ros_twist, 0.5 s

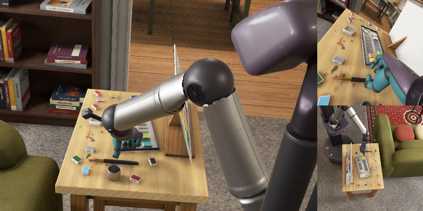R 569 116 27, 6 5 -100, 64 -76 0, 9, tips 18 30 107, 18 64 108, 7 43 75, -9 40 66, -21 39 59. Base. Camera -326 554 818, 72 -45 -52, -48 -87 9

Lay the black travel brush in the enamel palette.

twist: {linear: {x: -0.017, y: 0.024, z: -0.007}, angular: {x: 0.03, y: -0.01, z: 0.47}}
gripper: {position: 0.009}
thumb: {thumb_x: 0.000, thumb_y: 0.000, thumb_z: 0.000}
index: {index_x: 0.000, index_y: 0.000, index_z: 0.000}
middle: {middle_x: 0.000, middle_y: 0.000, middle_z: 0.000}
ring: {ring_x: 0.000, ring_y: 0.000, ring_z: 0.000}
little: {little_x: 0.000, little_y: 0.000, little_z: 0.000}
cmd_vel: {linear: {x: 0.000, y: 0.000}, angular: {z: 0.000}}
